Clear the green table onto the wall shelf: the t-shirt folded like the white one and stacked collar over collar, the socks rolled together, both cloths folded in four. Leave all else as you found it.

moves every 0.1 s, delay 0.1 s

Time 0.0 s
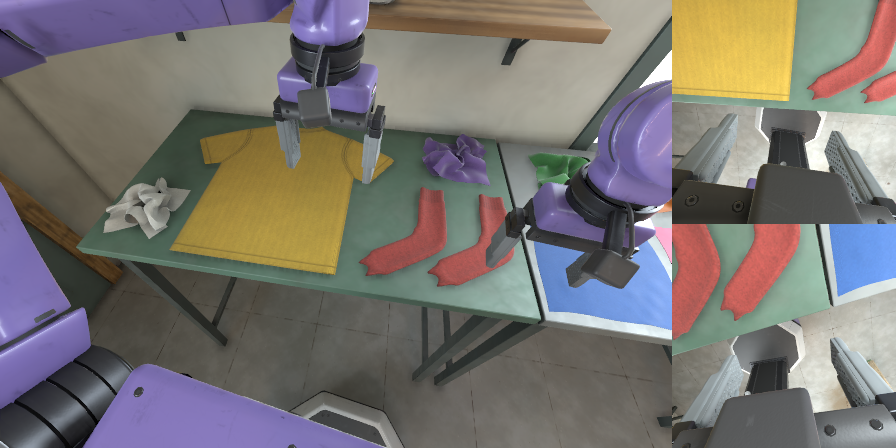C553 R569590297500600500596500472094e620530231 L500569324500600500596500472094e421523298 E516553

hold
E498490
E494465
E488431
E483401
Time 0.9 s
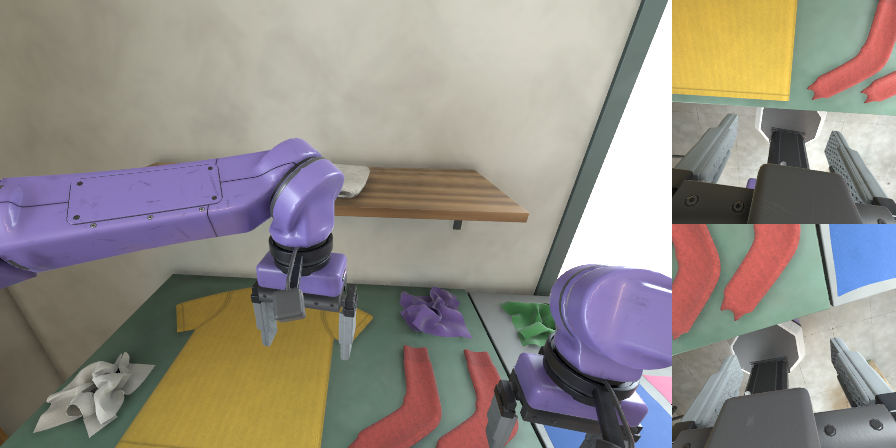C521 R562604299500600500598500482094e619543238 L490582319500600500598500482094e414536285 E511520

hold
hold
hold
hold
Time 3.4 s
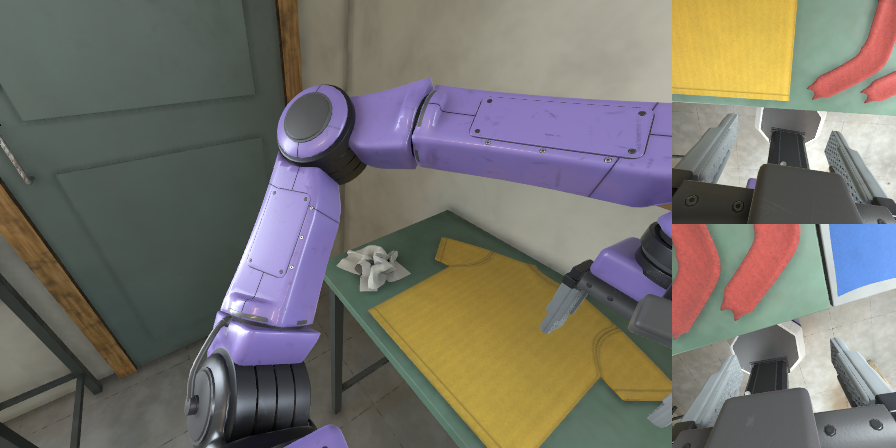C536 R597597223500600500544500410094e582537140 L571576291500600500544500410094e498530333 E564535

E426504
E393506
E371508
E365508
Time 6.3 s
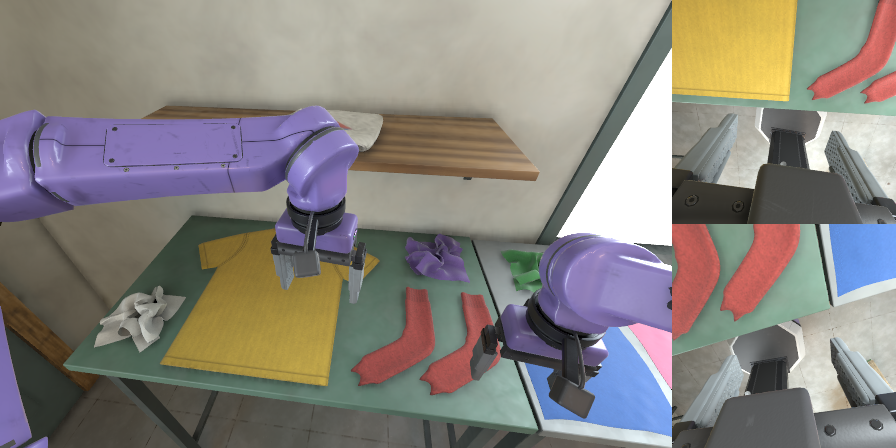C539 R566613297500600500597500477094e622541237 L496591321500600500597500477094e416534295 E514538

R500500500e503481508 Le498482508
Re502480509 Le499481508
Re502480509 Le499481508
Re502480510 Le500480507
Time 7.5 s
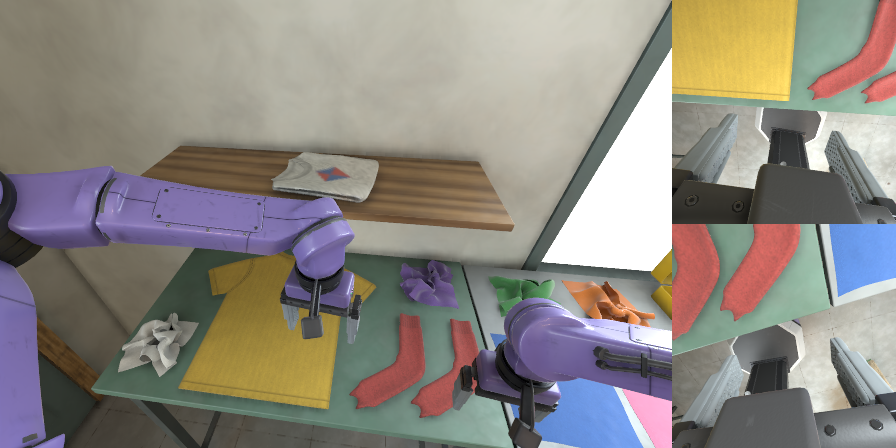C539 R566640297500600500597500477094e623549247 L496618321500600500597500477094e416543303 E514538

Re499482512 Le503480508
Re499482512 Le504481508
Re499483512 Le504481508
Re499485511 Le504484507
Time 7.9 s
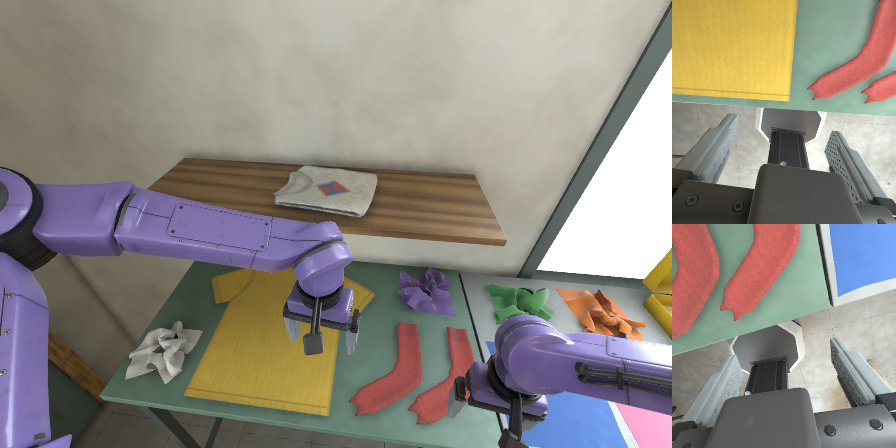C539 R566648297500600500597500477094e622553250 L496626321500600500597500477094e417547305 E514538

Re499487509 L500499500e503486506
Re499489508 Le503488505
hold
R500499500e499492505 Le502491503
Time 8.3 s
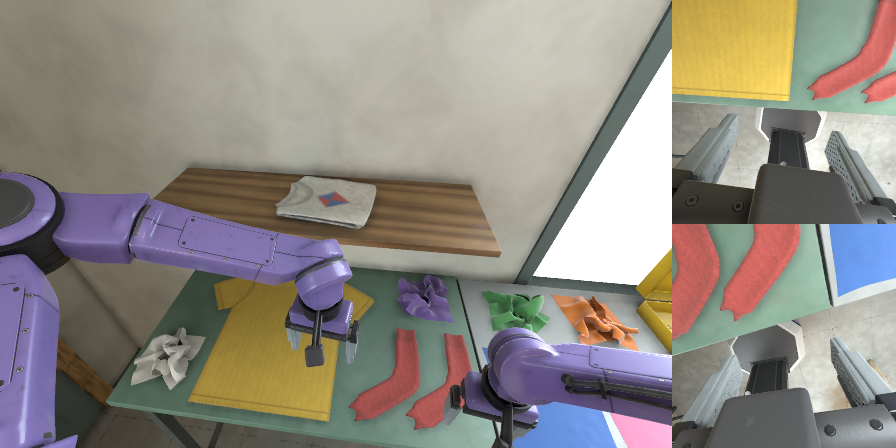C539 R566655297500600500597500477094e622556253 L496633320500600500597500477094e419549307 E514538

Re499493504
hold
R500499500e499496503 Le501496502
hold
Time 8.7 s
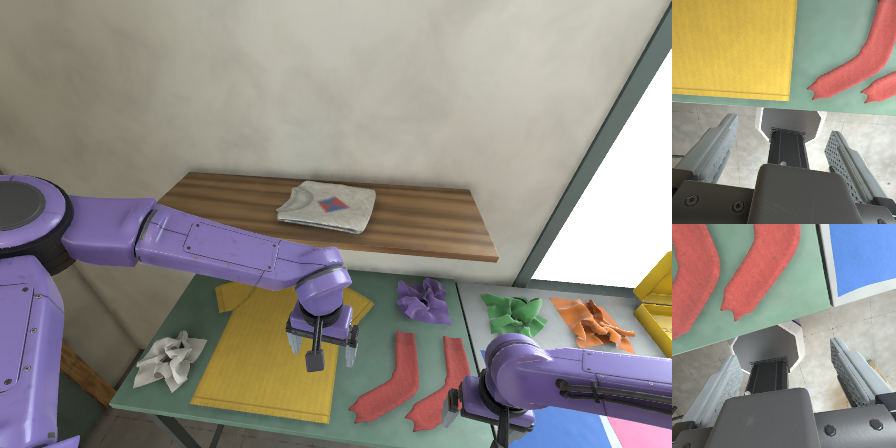C539 R566658297500600500597500477094e622557255 L496637321500600500597500477094e419550308 E514538

hold
hold
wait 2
B500500503
B500500509
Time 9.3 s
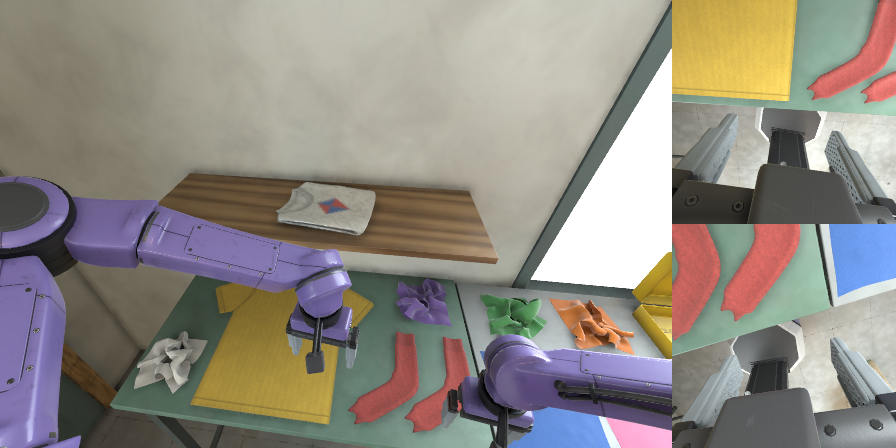C539 R566659297500600500597500477094e621557255 L496637321500600500597500477094e419550308 E514538

B500500518
B500500526
L498499500 B500500533
B500500539
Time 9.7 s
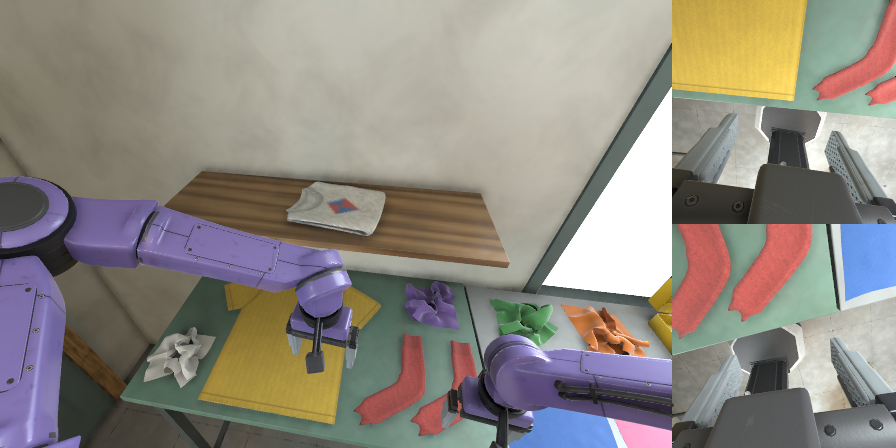C539 R566659297500600500597500477094e621557257 L496637321500600500597500477094e418550307 E514538

R499500500 B500500546
R499500500 B500500552
L499500500 B500500558
B500500564
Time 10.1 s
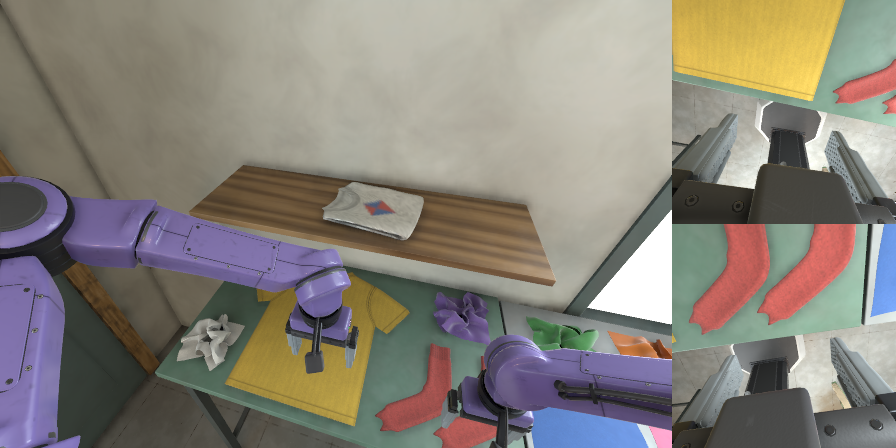C539 R566659297500600500597500477094e620557258 L496637321500600500597500477094e417550306 E514538

B500500569
R499499500 B500500573
B500500577
B500500580
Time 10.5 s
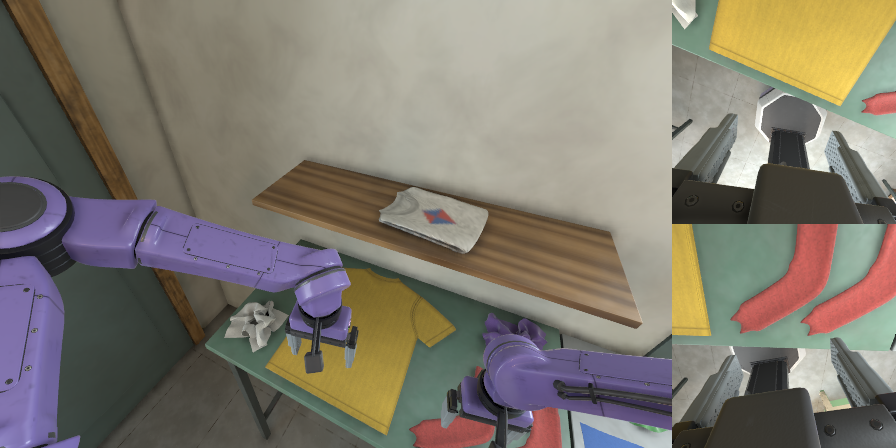C539 R565659297500600500597500477094e620557259 L495637321500600500597500477094e416550305 E514538

R499500500 B500500583
B500500585
B500500587
B500500587
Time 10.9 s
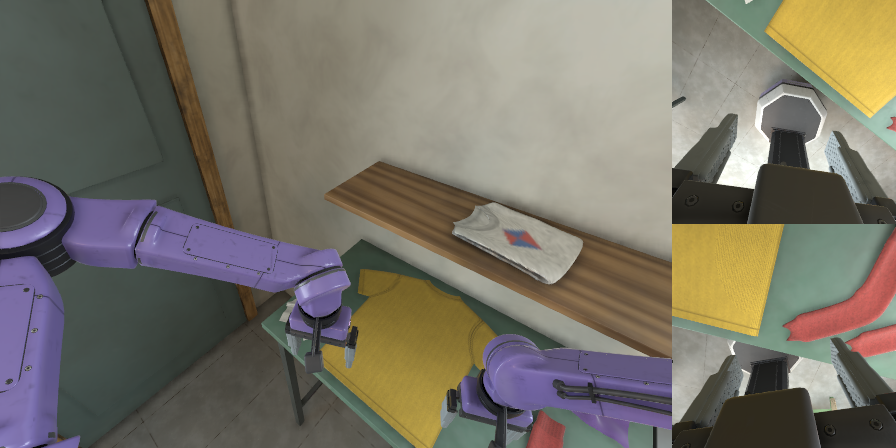C539 R565659298500600500597500477094e620557259 L495637321500600500597500477094e416550305 E514538

B500500587
B500500587
B500500586
B500500583
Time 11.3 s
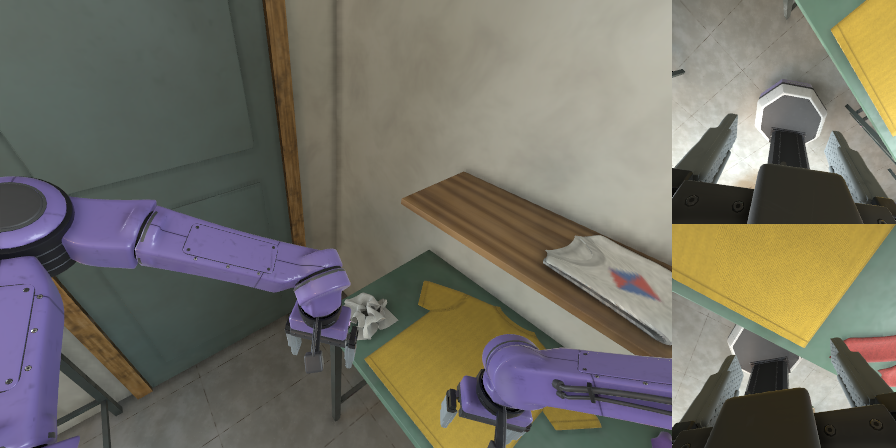C539 R565659298500600500597500477094e620557259 L495637321500600500597500477094e416550305 E514538

B500500580
B500500577
B500500573
B500500569
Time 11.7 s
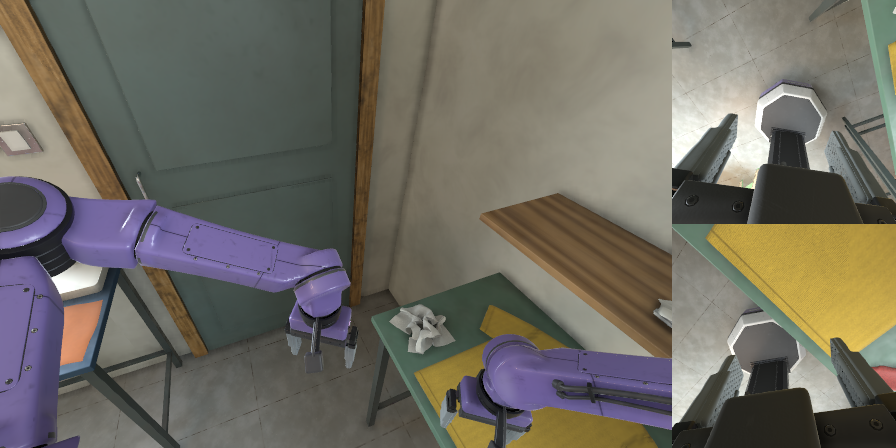C539 R565659297500600500597500477094e620557259 L495637321500600500597500477094e417550306 E514538

B500500564
B500500558
B500500552
B500500546
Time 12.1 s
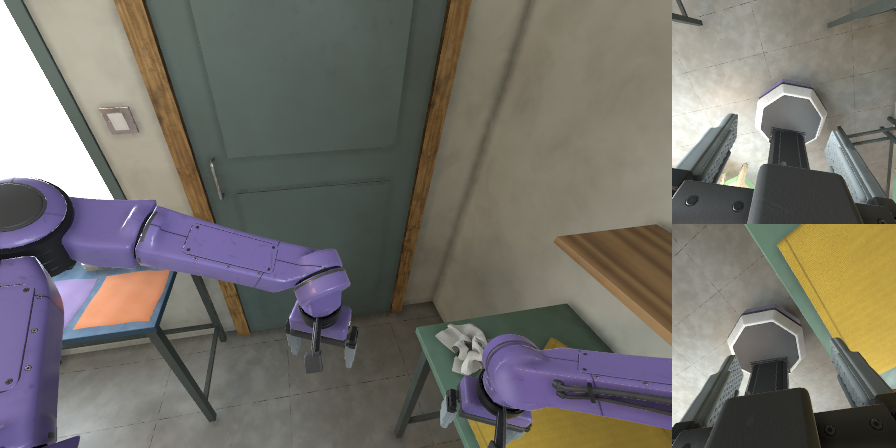C539 R565659297500600500597500477094e621557258 L496637321500600500597500477094e417550306 E514538

R501500499 B500500539
B500500532
B500500524
L501500500 B500500517
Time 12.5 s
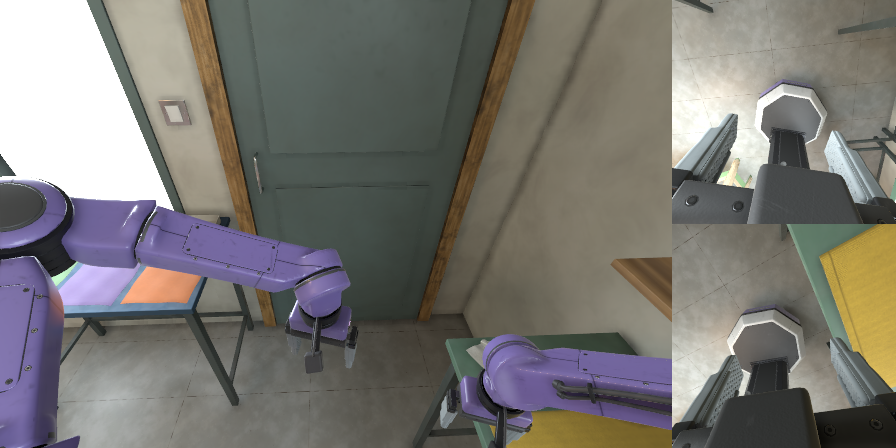C539 R566659297500600500597500477094e621557256 L496637321500600500597500477094e418550307 E514538

R502499499 L502500500 B500500509
B503500503
B512500500
B525500500
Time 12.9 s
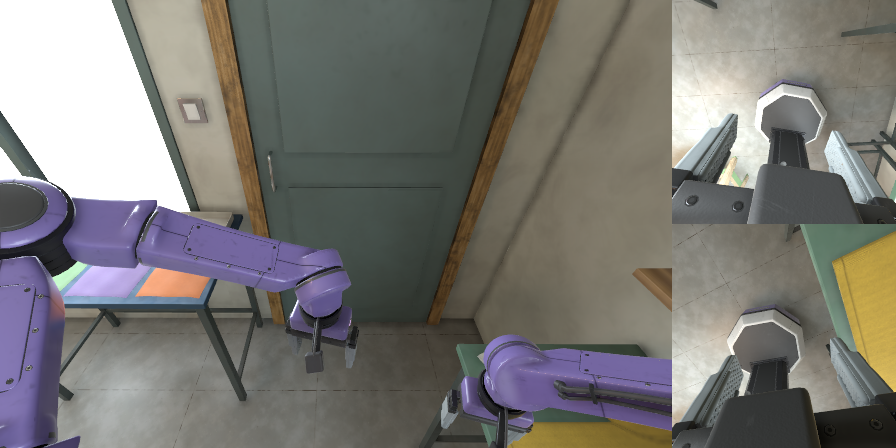C539 R566658297500600500597500477094e622557255 L496637321500600500597500477094e419550308 E514538

B539500499
B550500499
B558500499
R500501503 B562500500
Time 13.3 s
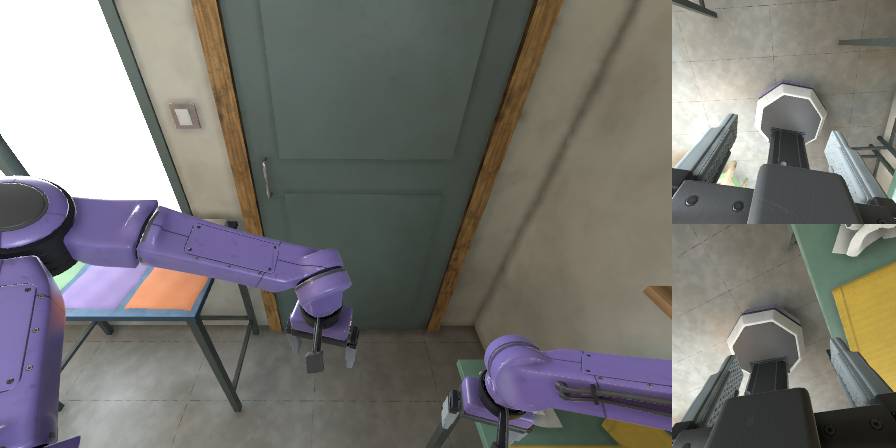C538 R566658298500600500597500477094e622557256 L496637321500600500597500477094e420550309 E514538

B563500500
B559500500
B551500499
B541500499
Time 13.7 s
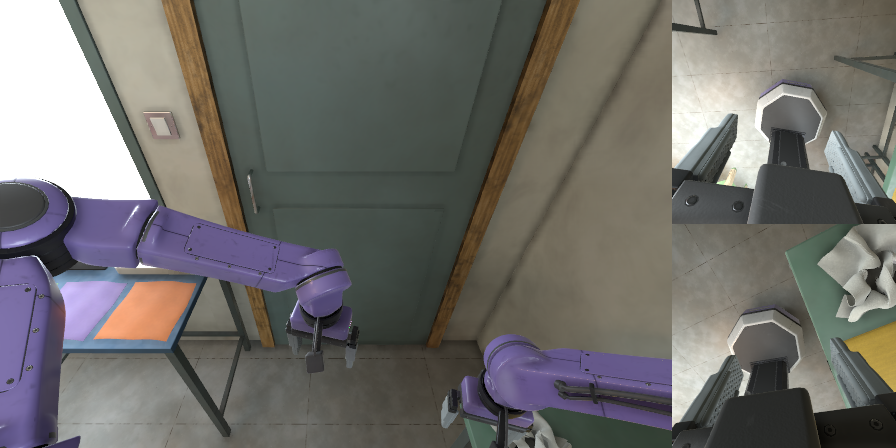C539 R566659297500600500597500477094e622557257 L496637320500600500597500477094e420550310 E514538

B528500500
B514500500
B503500497
B499500491
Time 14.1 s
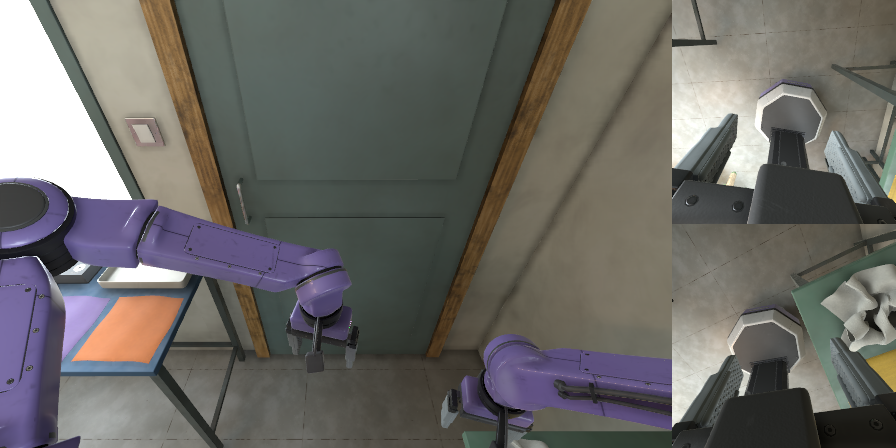C539 R566659297500600499597500477094e621557254 L496637320500600499597500477094e419550307 E514538

B499500483
B500500474
R502502502 L502501502 B500500466
R502501500 B500500458
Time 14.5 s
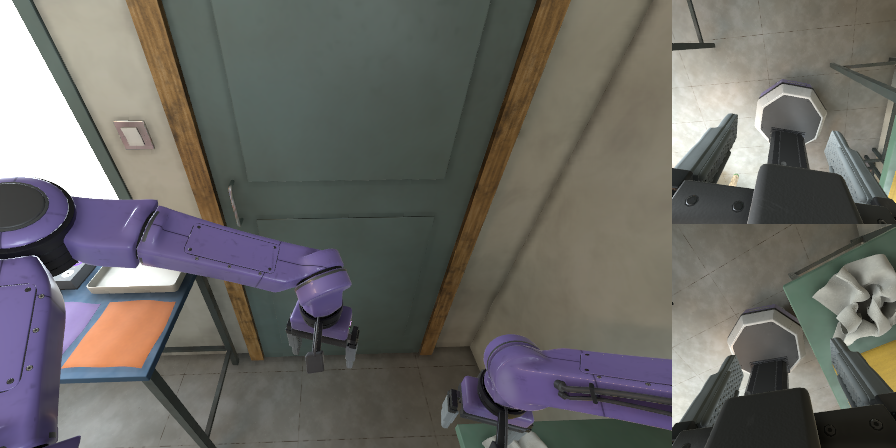C539 R566658297500600500597500477094e622557254 L496637321500600500597500477094e421550309 E514538

B500500451
B500500445
B500500439
L501500500 B500500433
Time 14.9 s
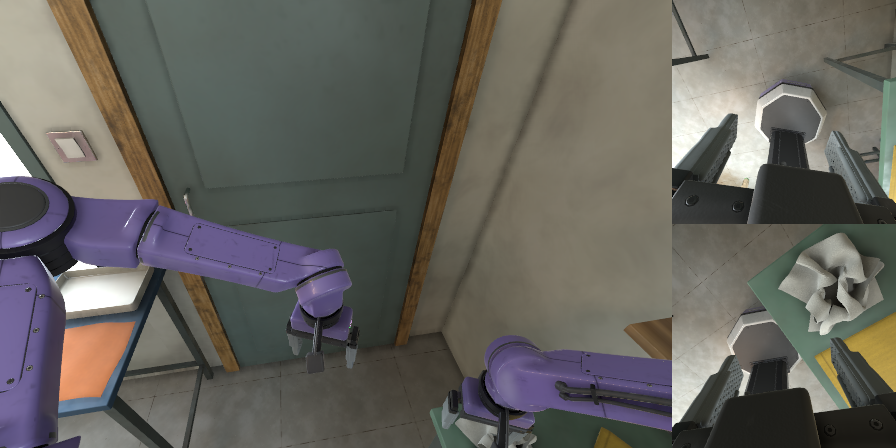C539 R566659297500600500597500477094e623557252 L496637321500600500597500477094e422550310 E514538

B500500428
R501500500 B500500424
B500500421
B500500418
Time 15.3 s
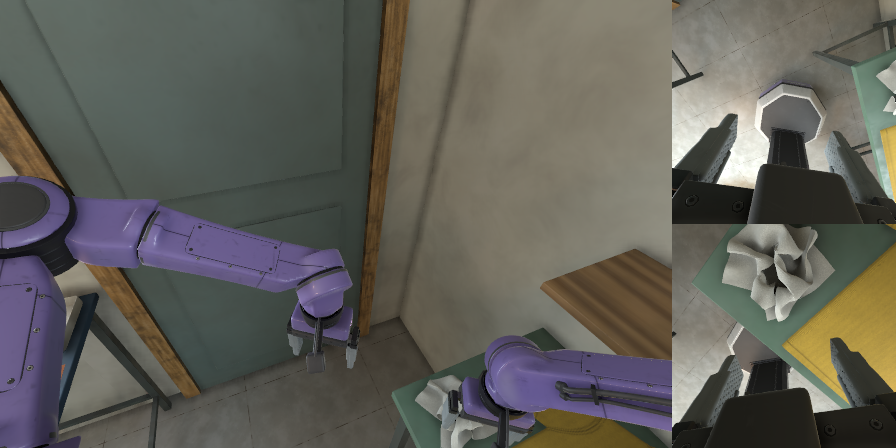C539 R566659297500600500597500477094e623557251 L496637320500600500597500477094e422550310 E514538

B500500416
L500500500 B500500414
B500500413
B500500413
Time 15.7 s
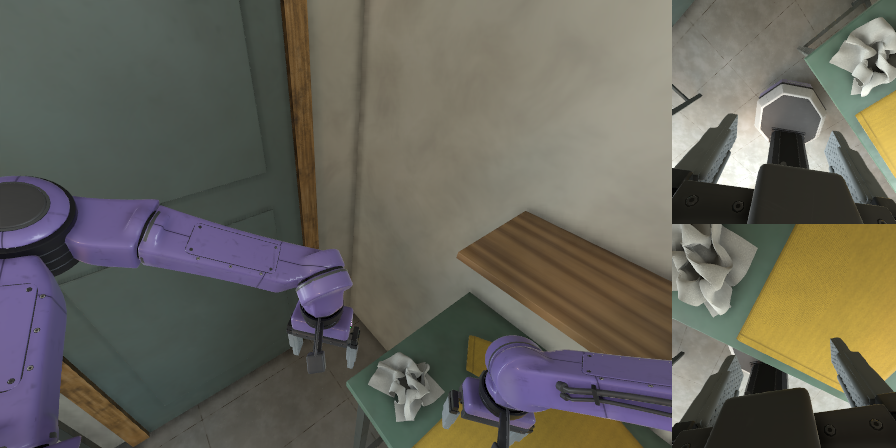C539 R566659297500600500597500477094e623557251 L496637320500600500597500477094e423550311 E514538

B500500414
B500500416
B500500419
B500500422
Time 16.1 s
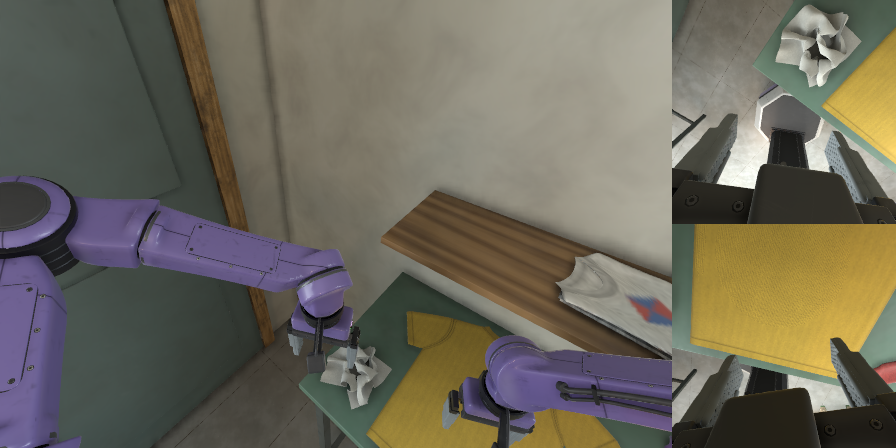C539 R566659297500600500597500477094e622557255 L496637320500600500597500477094e420550308 E514538

B500500426
B500500431
B500500436
B500500442
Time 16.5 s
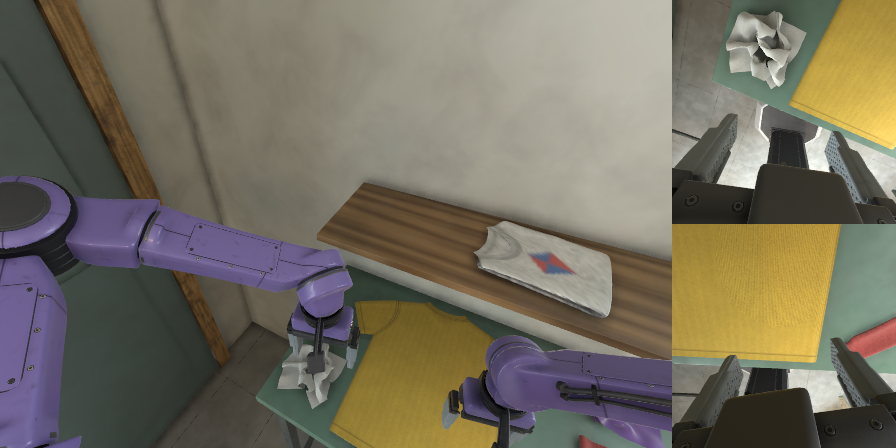C539 R566659297500600500597500477094e622557252 L496637320500600500597500477094e422550310 E514538

B500500449
R499500500 L499500500 B500500456
B500500463
B500500470
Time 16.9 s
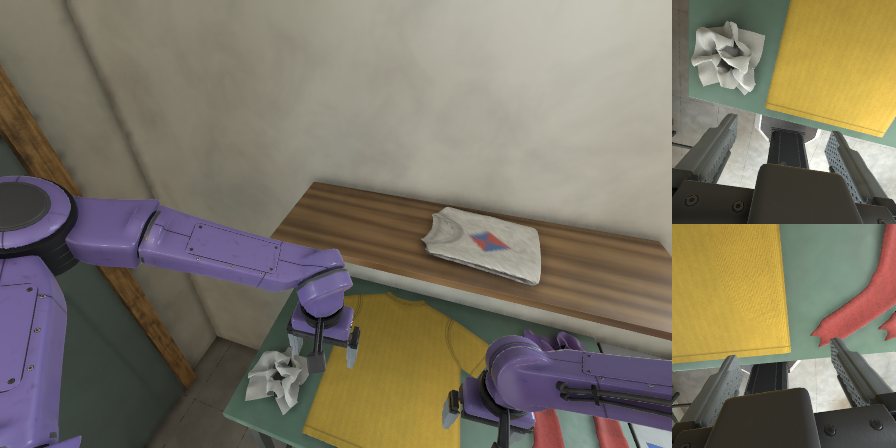C539 R566659297500600500597500477094e622557253 L496637321500600500597500477094e421550309 E514538

L499500500 B500500478
R499500501 B500500486
L498500500
hold
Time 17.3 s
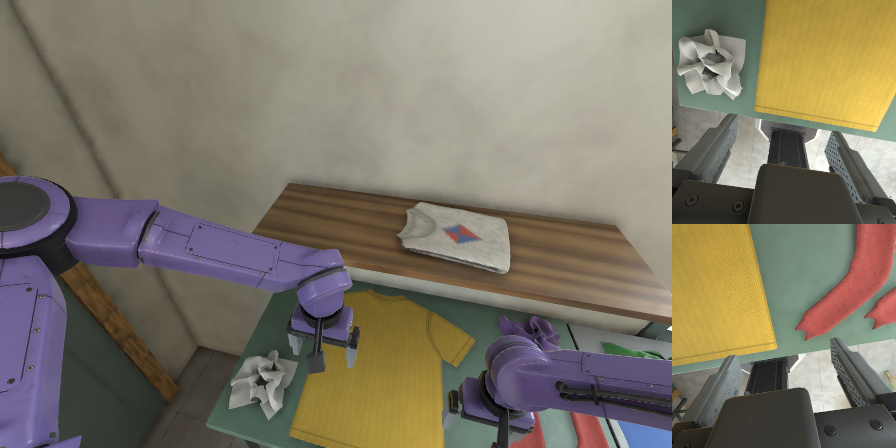C539 R566659297500600500597500477094e621557255 L496637321500600500597500477094e419550308 E514538

hold
hold
hold
hold
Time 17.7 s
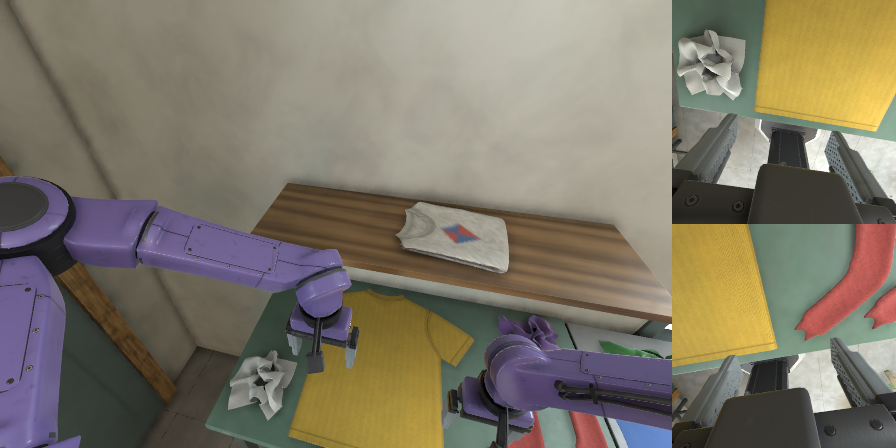C539 R566659297500600500597500477094e622557255 L496637320500600500597500477094e419550308 E514538

hold
hold
R500499500e500502498 Le499502499
Re500502497 L500499500
Re501505495 Le498506497
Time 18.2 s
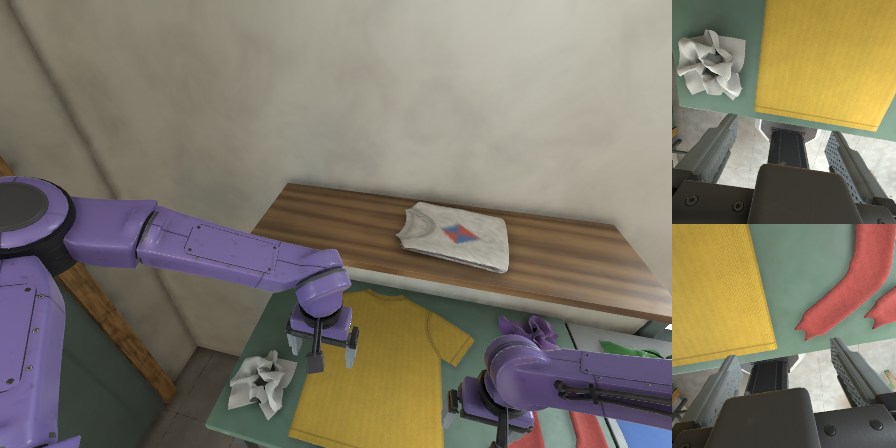C539 R566659297500600500597500477094e622557255 L496637321500600500597500477094e419550308 E514538

Re501506494 Le498507496
Re502508494 Le497508496
Re502509493 Le497510495
Re502511492 Le497511495
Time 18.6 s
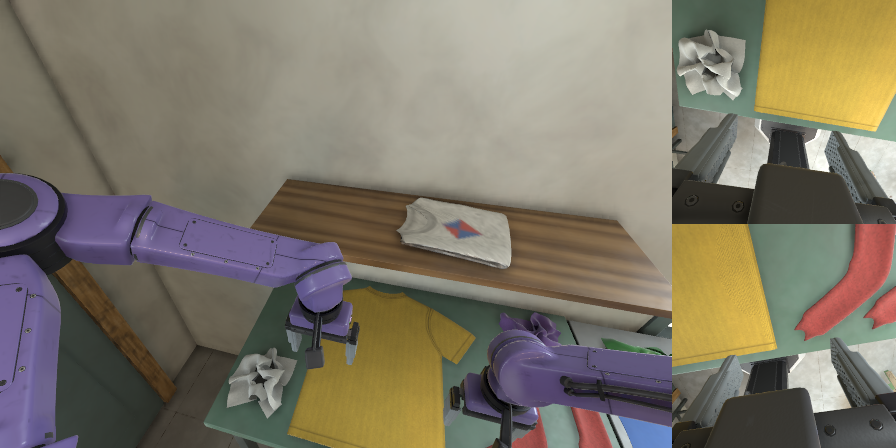C539 R566654297500600500597500477094e622555253 L496633321500600500597500477094e418549307 E514538

Re501512491 Le497513494
Re501513490 Le496514494
Re501514489 Le496515493
Re501516489 Le497516493
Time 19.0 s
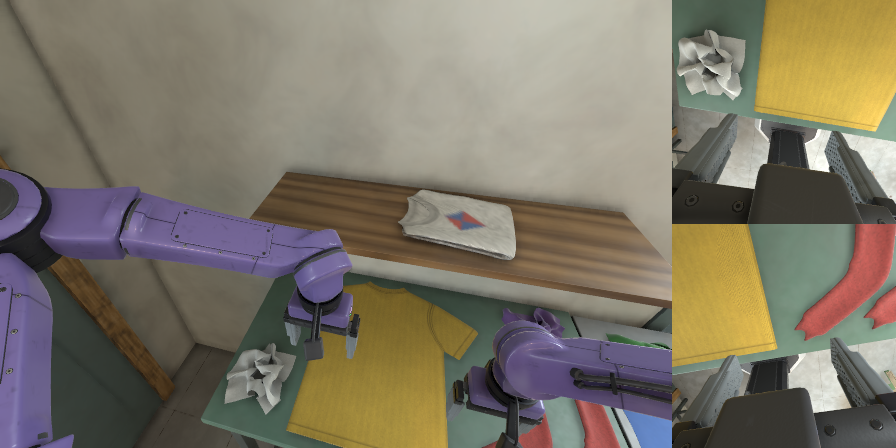C539 R566648297500600500597500477094e622553250 L496626321500600500597500477094e417547305 E514538

R500499500e501517489 Le497517492
Re501518488 Le497518492
Re500518488 Le497519492
Re500519489 Le497519492
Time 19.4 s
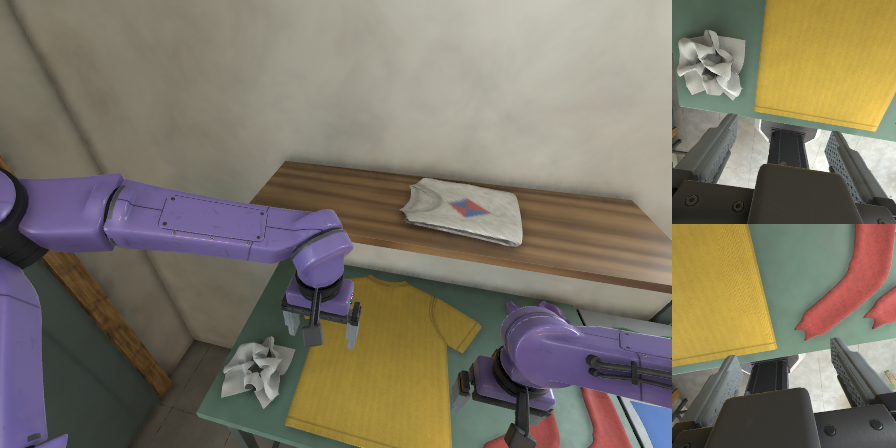C539 R566639297500600500597500476094e623550246 L496618321500600500597500477094e416544302 E514538

Re499518489 Le498519492
Re499519489 Le498519492
Re499519489 Le499519492
Re499520490 Le499519492
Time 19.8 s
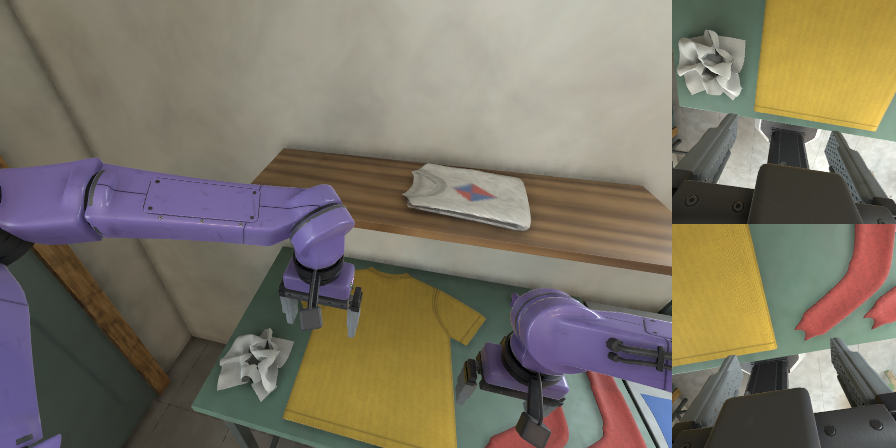C539 R566630297500600500597500477094e623547243 L496609321500600500597500477094e416540300 E514538

Re498519490 Le500519492
Re498520491 Le500519492
Re498520491 Le501519492
Re497520491 Le501519492
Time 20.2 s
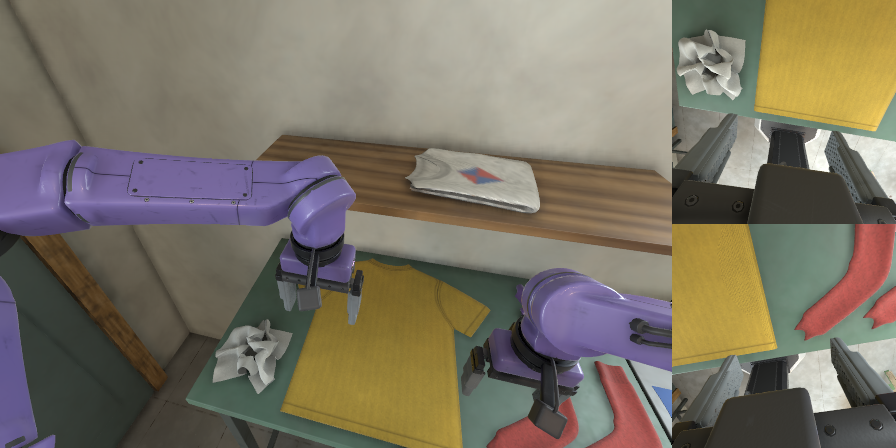C539 R566621297500600500597500477094e622544239 L496600321500600500597500477094e415537297 E514538

Re497520491 Le501520492
Re497520492 Le502520492
Re497520492 Le502520493
R500501500e496520493 Le502519493
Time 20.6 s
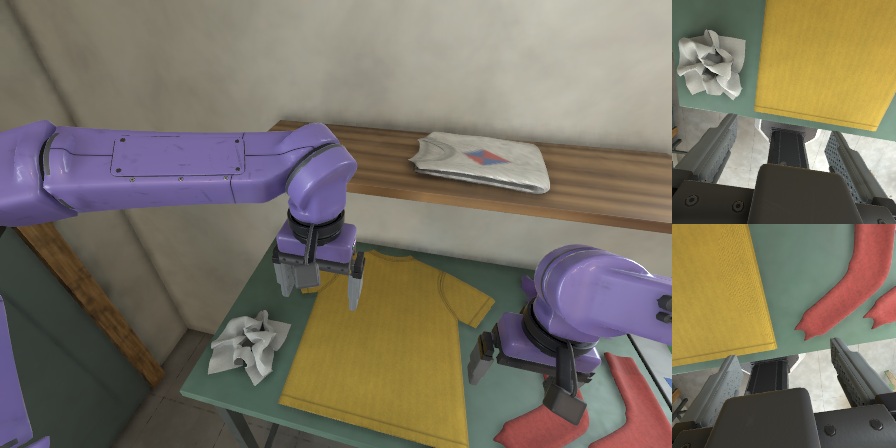C539 R566612297500600500597500477094e622541237 L496591321500600500597500477094e416534295 E514538

Re496519493 Le503519493
Re496517494 Le503517493
Re497515495 Le503514494
Re498512496 L500501500e502511496
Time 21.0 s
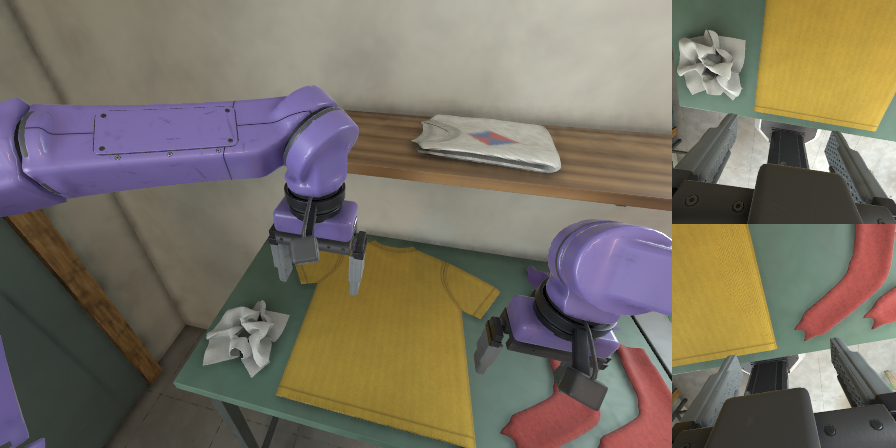C539 R566604297500600500597500477094e620538234 L496582321500600500597500477094e417531293 E514538

Re498510498 Le502509497
hold
R500501500e498506498 Le501506498
Re499504499
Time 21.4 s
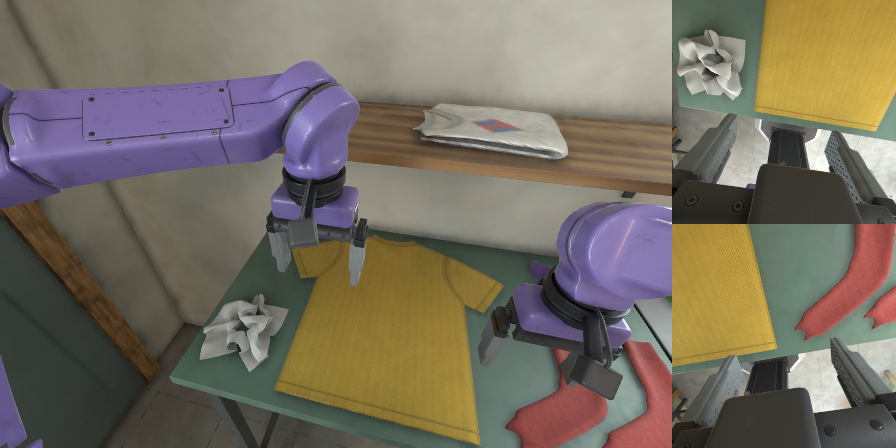C539 R566600297500600500597500477094e620537234 L496579321500600500597500477094e417530292 E514538

hold
hold
hold
E498501
E483512
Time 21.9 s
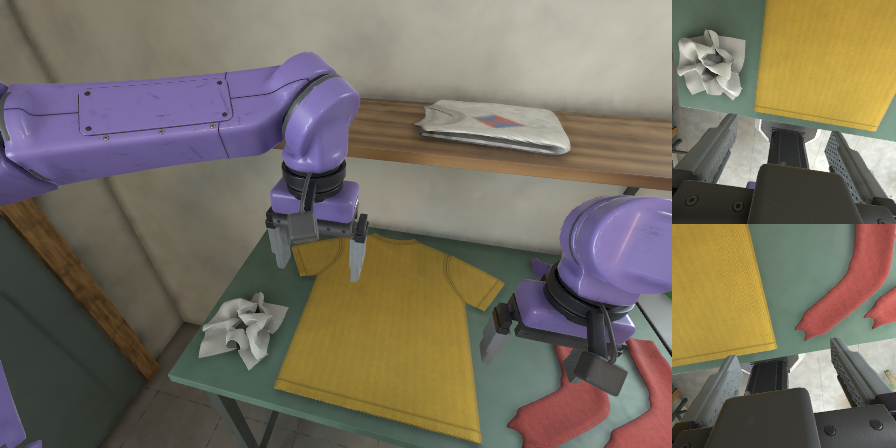C539 R566599297500600500597500477094e620536234 L496577321500600500597500477094e417529292 E514538

E461528
E444540
E446538
hold
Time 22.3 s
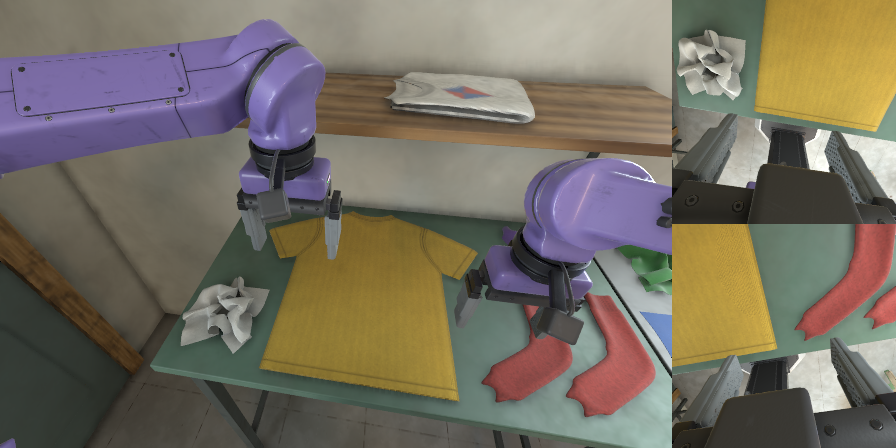C545 R554596307500600500600500492094e617534252 L482575320500600500600500492094e408527279 E505544

hold
hold
hold
hold
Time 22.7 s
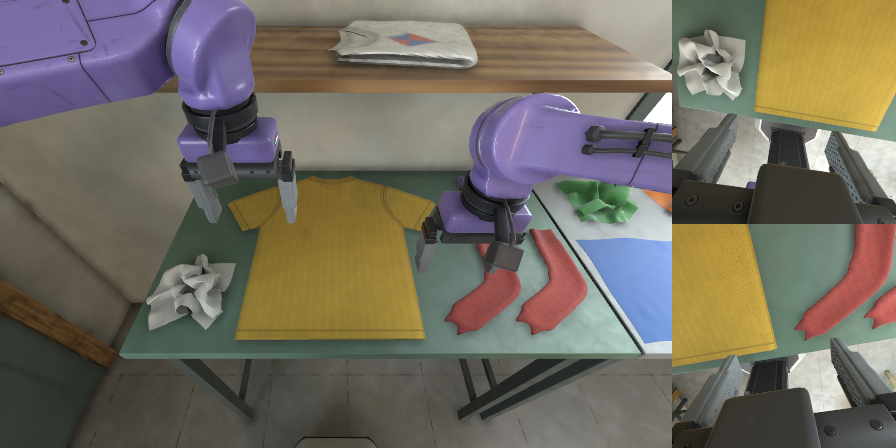C548 R547595312500600500600500501094e615532263 L473574318500600500600500501094e404525271 E500548

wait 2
R501505502502501500496 L508504497500500500496
R503510505503503499490 L516509495500500500490
R505517510506506499500 L529517492
R508522514508507499493 L538522490500500500493
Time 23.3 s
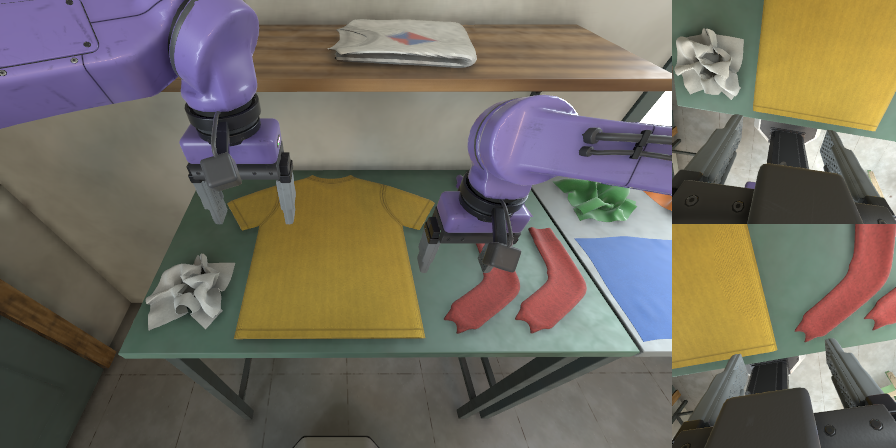C548 R547596313500600501600500500084e615533263 L475575317500600500600500501084e405525272 E500548

R509525519509508499500 L543526488
R509525521510509499493 L544527487500501500493
R508524524510509498500e501508508 L544527487
R507523526511509498493 L543528488500501499493
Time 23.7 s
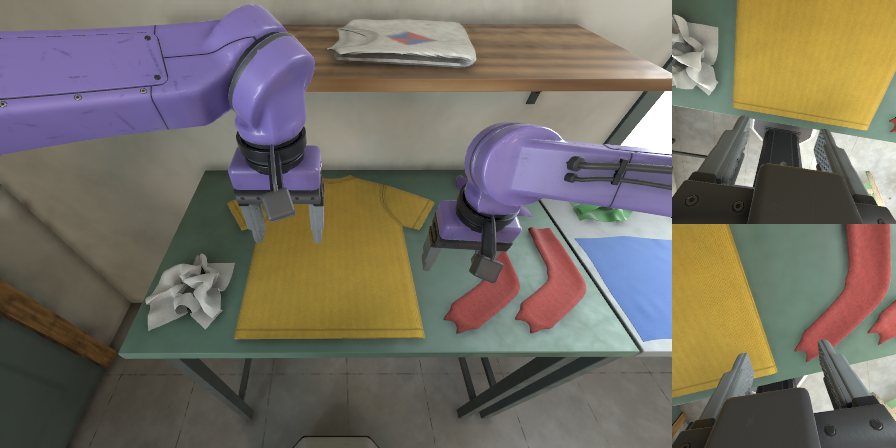C548 R550604319502599511599499490070e616535265 L489583314499600500600501500070e414526279 E500548

R507522528511509498500 L542528488
R507521530511509499493 L542528489500500499493
R507519531510509499500 L540528489
R506517532510509499494 L539528490500500499494
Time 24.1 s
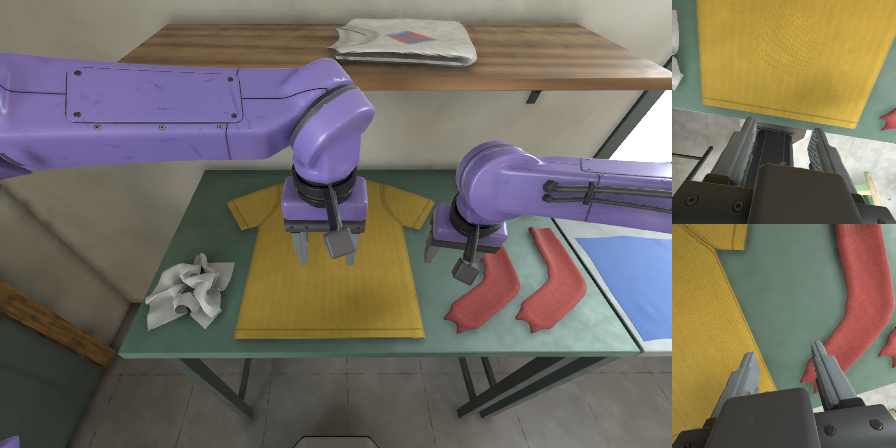C548 R552611327506598521598498480056e614536269 L502591310499600500600501500056e424527285 E500548

R506515534510510498500e490501516 L538528491
R505514535510510498497 L536529492500501499497
R504512538508510498500 L535529492
R504511539505509499497 L534529492500500499497
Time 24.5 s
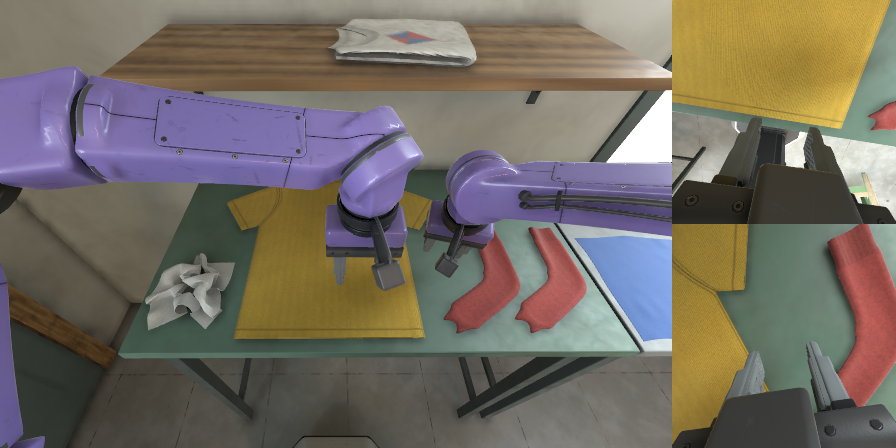C548 R554615337510595529596499471047e612536272 L512599308500600500600500500047e432529289 E500548

R504510542503509499500e481504523 L533529492
R504509545502510500497e479507525 L532529493500500500497
R503508549502510500500e477509527 L531530494
R503507552502510500497e474510528 L530529494500500500497
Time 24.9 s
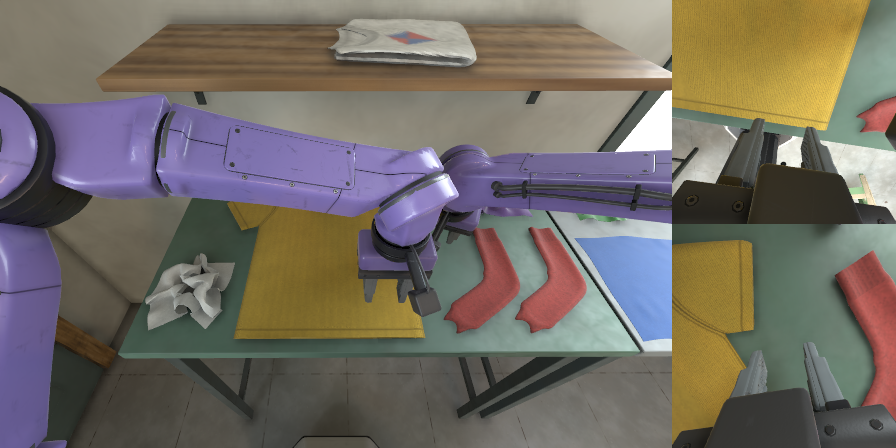C548 R555619351514594532592499460041e604538282 L524609305499600500600501499041e445534293 E500548

R502506554502510499500e472512529 L528530494
R502505555502509499500 L526529495
R501504549502508499500 L523525496
R501502541502506500500 L518520497
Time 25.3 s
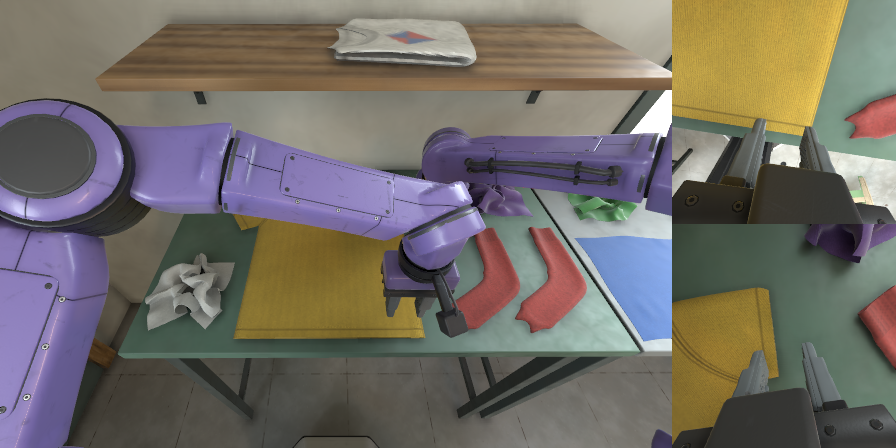C548 R556621367519593531587499451038e595542290 L532618304499600499600501500038e454539295 E500548

R500501527502504500500 L512513498
R500499514501502500497 L506507499501500499497
R499499506501501500497 L502503499501500499497
hold
